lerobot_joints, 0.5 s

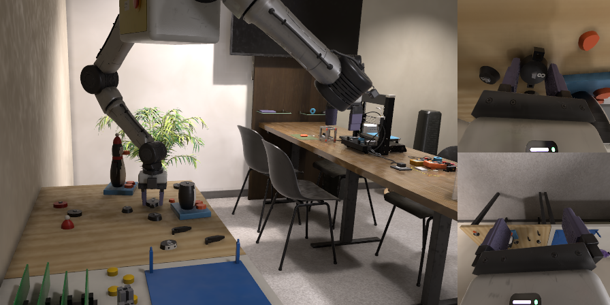R joints 46 20 -56 87 48 -100 51, 536 -104 1136, 0 0 -100, 0 -100 0, 94. L joints -29 39 -44 96 4 -49 -58, 48 274 824, 0 0 -100, 93 -37 0, 47. Torso joints 653. Base. Camera -377 -1110 1323, 45 87 -22, 89 -45 4
{"right_j1.pos": 46.3, "right_j2.pos": 20.3, "right_j3.pos": -56.4, "right_j4.pos": 87.1, "right_j5.pos": 48.1, "right_j6.pos": -99.7, "right_j7.pos": 50.7, "right_grip.pos": 100, "left_j1.pos": -29.1, "left_j2.pos": 39.1, "left_j3.pos": -44.0, "left_j4.pos": 96.1, "left_j5.pos": 4.4, "left_j6.pos": -49.1, "left_j7.pos": -58.5, "left_grip.pos": 50, "t1.pos": 652.7, "forward.pos": 0.0, "left.pos": 0.0, "turn_left.pos": 0.0}

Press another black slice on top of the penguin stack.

{"right_j1.pos": 46.4, "right_j2.pos": 20.3, "right_j3.pos": -56.3, "right_j4.pos": 87.2, "right_j5.pos": 48.2, "right_j6.pos": -99.8, "right_j7.pos": 50.7, "right_grip.pos": 100, "left_j1.pos": -33.7, "left_j2.pos": 41.5, "left_j3.pos": -38.2, "left_j4.pos": 121.1, "left_j5.pos": 5.5, "left_j6.pos": -70.1, "left_j7.pos": -50.0, "left_grip.pos": 40, "t1.pos": 651.7, "forward.pos": 0.0, "left.pos": -0.1, "turn_left.pos": 0.0}
